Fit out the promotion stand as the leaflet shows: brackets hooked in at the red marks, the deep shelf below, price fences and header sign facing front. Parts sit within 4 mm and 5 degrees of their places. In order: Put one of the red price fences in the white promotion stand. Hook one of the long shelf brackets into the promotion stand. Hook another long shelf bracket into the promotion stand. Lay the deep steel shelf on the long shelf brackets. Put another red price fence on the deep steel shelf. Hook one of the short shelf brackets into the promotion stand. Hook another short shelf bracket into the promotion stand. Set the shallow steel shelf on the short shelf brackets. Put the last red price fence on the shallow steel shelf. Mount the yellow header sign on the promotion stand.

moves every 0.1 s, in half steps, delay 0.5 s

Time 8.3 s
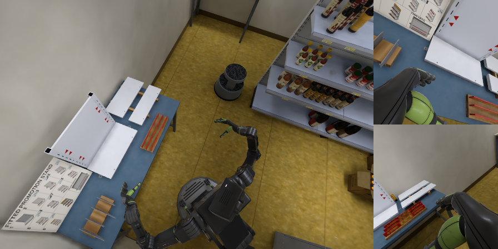C566 R578777367416550480473492596096t515488623i521606624m504606625r487607622l472604602e657822333 L433799274525548584590457498096t515512623i521394624m504394625r487393622l472396602e466819185

hold
R500496500 L500496500
R500488500e500490500 L500488500e500490500
R500478500e500478500 L500478500e500478500
R499468502e498468499 L500468500e500468500
R499460502e500460500 L500460500e500460500
R500450500e502450504 L499450502e497452501
R500446500e502448504 L499448502e495450501
R500450500e501452503 L500450500e497454501
R500456500e500458500 L500456500e500458500
R500458500e500458500 L500456500e500458500
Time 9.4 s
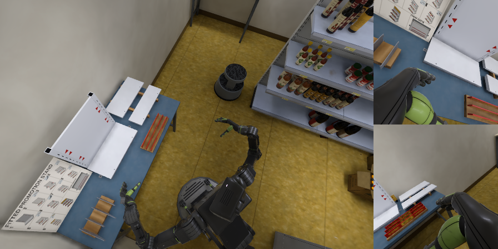C566 R578772367416550480473492596096t515488623i521606624m504606625r487607622l472604602e657818333 L433794274525548584590457498096t515512623i521394624m504394625r487393622l472396602e466815185

R500456500e500458500 L500456500e500458500
R500456500e500458500 L500456500e500456500
R500458500e498460499 L500458500e500458500
R500458500e500460500 L500458500e500458500
R500460500e500460500 L500458500e500460500
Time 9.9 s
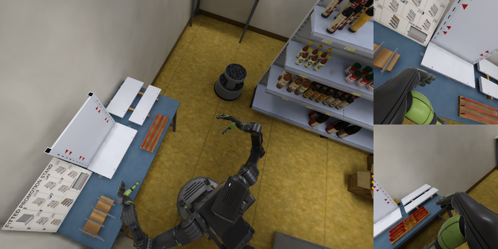C566 R578759367416550480473492596096t515488623i521606624m504606625r487607622l472604602e658805334 L433781274525548584590457498096t515512623i521394624m504394625r487393622l472396602e465803185

R500458500e500460500 L500456500e500460500
R500460500e499462497 L500460500e502462501
R502456501e500458500 L500456500e500458500
R502458501e500458500 L500458500e500458500
R501458498e500460500 L501460498e501460498
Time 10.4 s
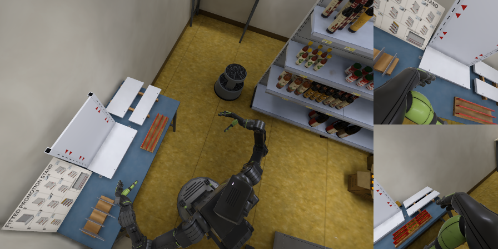C566 R578747367416550480473492596096t515488623i521606624m504606625r487607622l472604602e658792334 L433769275525549584590457498096t515512623i521394624m504394625r487393622l472396602e465789185

R501460498e500462500 L501460498e501462498
R500460500e500462500 L503460499e500462500
R500462500e498462499 L502460501e502462501
R500462500e499462497 L500462500e502462501
R501466498e499466495 L500464500e504464500
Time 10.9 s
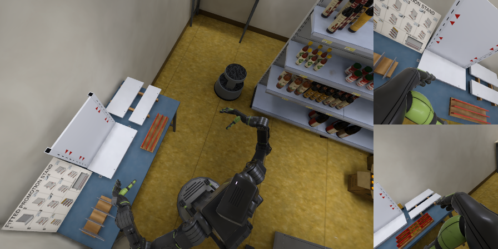C566 R578736367416550480473492596096t515488623i521606624m504606625r487607622l472604602e658781334 L433758275525549584590457498096t515512623i521394624m504394625r487393622l472396602e465778185

R501474498e497476494 L501474498e505474499
R501484498e498486496 L501484498e504486500
Le500496500
hold
hold
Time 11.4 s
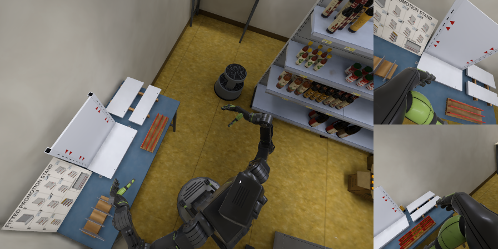C566 R578726367416550480473492596096t515488623i521606624m504606625r487607622l472604602e657771333 L433748275525549584590457498096t515512623i521394624m504394625r487393622l472396602e465768185

hold
hold
hold
Li501500500r500508501l500501501
Li502500500m501500500r500538496l502520507
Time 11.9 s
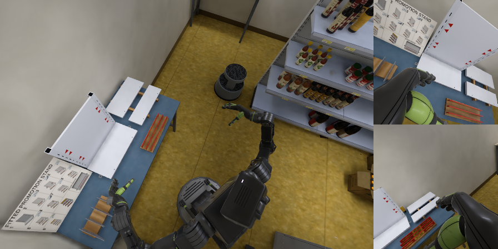C566 R578723367416550480473492596096t515488623i521606624m504606625r487607622l472604602e657769333 L433745275525549584590457498096t515512623i521394624m504394625r487393622l472396602e466766185

Lm502500500r502563471l505552498
Lr502553451l507562471
Li501500500r502525452l505540452
Lr501504474l502512464
Ll500499483
Lr500500498
L498508499499500502500t500489501i500515501m500512500r500500498l500500497
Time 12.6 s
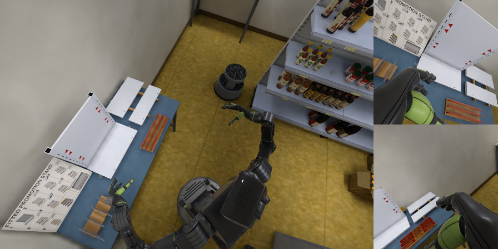C566 R578723367416550480473492596096t515488623i521606624m504606625r487607622l472604602e657769333 L433745275525548584590457498096t515512623i523395624m505394625r488448605l475436607e466766185

L497526498496500507500t500488501
L492548498493502512500t500486501i500512500m500512500
L485568498490504517500t500488500i500511500m500512500
L479584500486504520500t500488500i500512500m500512500
L478594501484502521500t500488500i500512500m500512500
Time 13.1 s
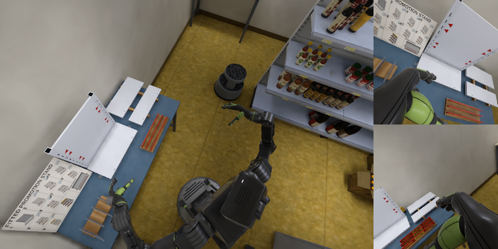C566 R578723367416550480473492596096t515488623i521606624m504606625r487607622l472604602e657769333 L433745275525549584590457498096t515512623i524395625m506394625r490460567l478461561e466766185

L480592502484502521500t500489500i500512500m500512500
L481586505486504520500t500490500i500512500m500512500
L484570504488502516500t500491500i500512500m500512500
L489550503491502511500t500490500i500506500m500511500
L495530501493500508500t500491500i500504500m500505500
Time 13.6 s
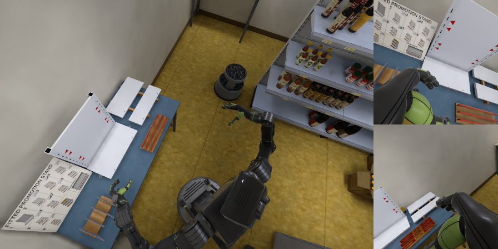C566 R578723367416550480473492596096t515488623i521606624m504606625r487607622l472604602e657769333 L429763274520559578595469499057t515490624i524419626m506416625r490460566l478461560e474774182

Lt500496500m500503500
hold
Lt500494499i500504499m500504499r500499499l501500499
Lt500498500i500500499m500501500r500499500l501500500
Li500499500
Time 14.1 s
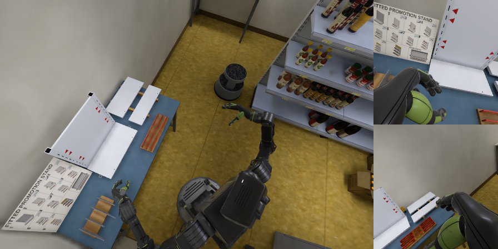C566 R578723367416550480473492596096t515488623i521606624m504606625r487607622l472604602e657769333 L424782276513569571599483499025t515475625i524435626m506434626r490460566l478461560e478778181

Lr500500501
L501496498
hold
hold
hold
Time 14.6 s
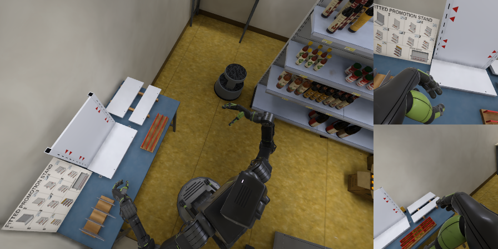C566 R578723367416550480473492596096t515488623i521606624m504606625r487607622l472604602e657769333 L424783276512570570599484500016t515469624i524438625m506437625r490459565l479461559e478778181

B501500497
B505499487
L500498500 B511497472
B516496457
B520495445
B523494436
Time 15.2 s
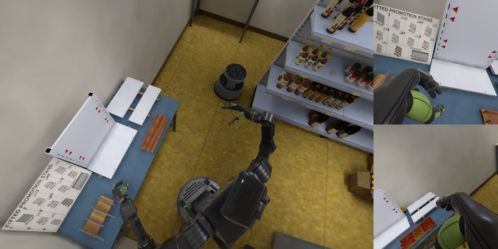C566 R578723367416550480473492596096t515488623i521606624m504606625r487607622l472604602e657769333 L424783276512570570599484500018t515470625i524436625m506437625r490460566l479461560e478778181

B526493429
B528493426
B527492427
B526493430
B523494437
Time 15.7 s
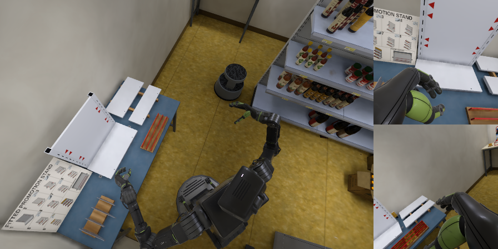C566 R590723371414550490484492598096t515488623i521606624m504606625r487607622l472604602e665769329 L427783299520570569598484488018t515470625i524436625m506437625r490460566l479461560e469778199

B520495446
B515496457
B510497472
B505499487
hold
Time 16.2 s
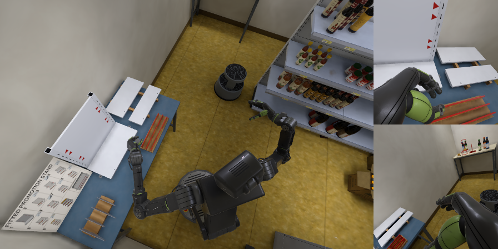C566 R622723378415550515513492599096t515488623i521606624m504606625r487607622l472604602e682769313 L444783355539570560590484460018t515470625i524436625m506437625r490460566l479461560e456778250

hold
hold
hold
R502500501
hold
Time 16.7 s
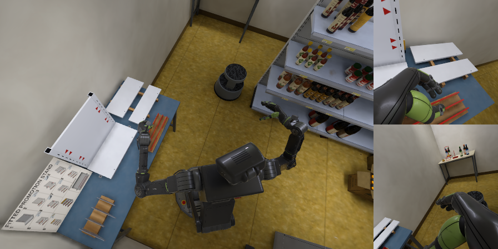C566 R635723377417550525524492597096t515488623i521606624m504606625r487607622l472604602e686769308 L456783375545570555585484450018t515470625i524436625m506437625r490460566l479461560e455778265

hold
hold
L496518502497498505500
L492540509491498511500
L490562517486496517500
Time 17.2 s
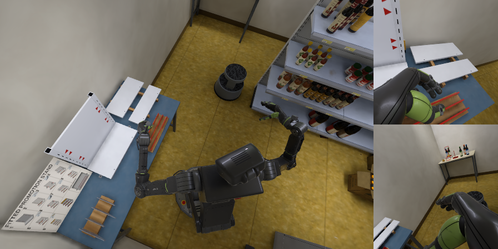C566 R634723377417550525524492597096t515488623i521606624m504606625r487607622l472604602e686769308 L456783374545570555585484450018t515470625i524436625m506437625r490460566l479461560e455778265

L487582523481494521500
L487596527479492525500
L488598528476490525500
L491594527477490524500
L493586524479490520500
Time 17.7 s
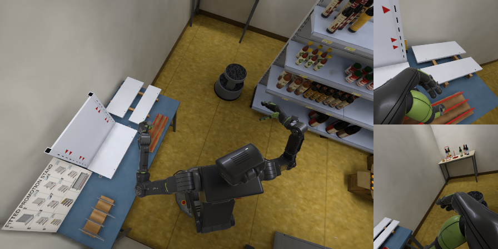C566 R634723377417550525524492597096t515488623i521606624m504606625r487607622l472604602e686769308 L454791376539576551587488453018t515470625i524436625m506437625r490460566l479461560e456779267

L496566519485490514500
L497542512490494510500
L500520504494496506500
hold
L499498497
